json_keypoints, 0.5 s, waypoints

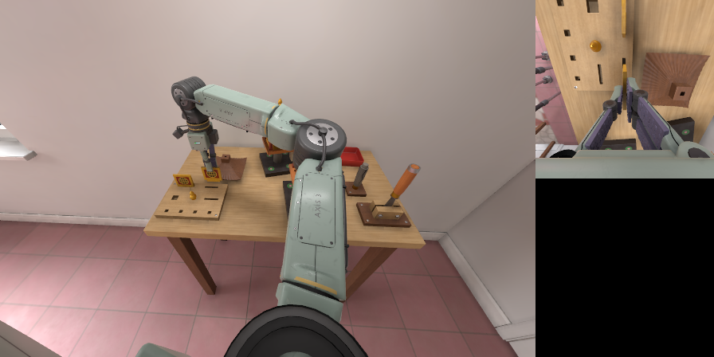R 654 388 125, 0 0 -100, 96 28 0, 5. Base. Camera 234 28 547, 69 24 -68, 33 -94 0
{"arm": {"points": [654.0, 387.5, 244.8, 642.2, 384.3, 124.8, 666.4, 391.3, 124.9]}, "base": [0.0, 0.0, 0.000]}

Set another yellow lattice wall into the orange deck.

{"arm": {"points": [712.6, 235.8, 350.9, 701.6, 231.6, 230.9, 722.7, 239.0, 230.8]}, "base": [-0.1, -0.1, 0.000]}
